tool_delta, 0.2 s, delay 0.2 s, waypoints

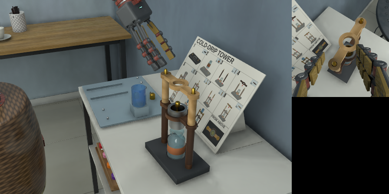R 45 327 832, 54 79 -30, -49 1 -87, 64. Base. Camera 664, -1 48 88, 100 2 0

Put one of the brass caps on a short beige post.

R456468484508500490481 B500499500
